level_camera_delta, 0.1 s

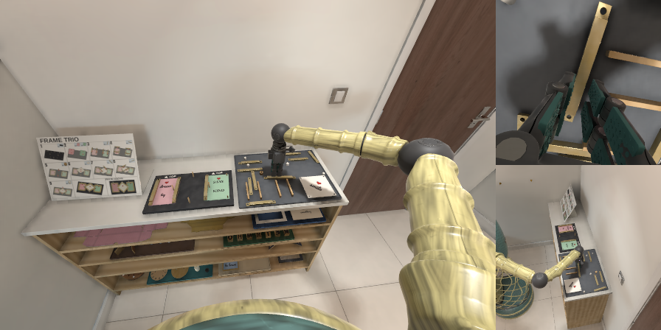R 148 666 730, 1 100 0, 1 0 -100, 20. Base. Head -9 40. Camera 722, 0 65 76, 100 0 0

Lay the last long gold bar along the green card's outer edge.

R500502500 B500500500 E500500
